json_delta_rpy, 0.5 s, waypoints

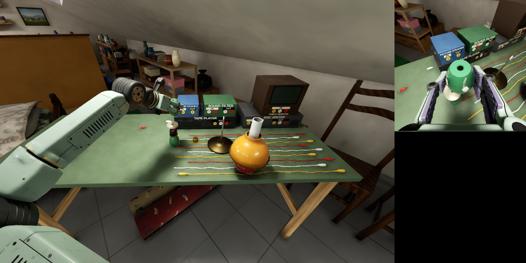R 844 66 1018, 71 -41 -57, -51 -86 0, 52. Base. Camera 244 -5 1309, 81 -5 -58, -6 -100 0

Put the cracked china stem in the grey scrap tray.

{"arm": {"position": {"x": -7.1, "y": 204.6, "z": -22.6}, "rotation": {"roll": 0.0, "pitch": 0.3, "yaw": 23.0}, "grip": 0.39}, "base": {"forward": -0.1, "left": -0.2, "turn_left": 0.0}}
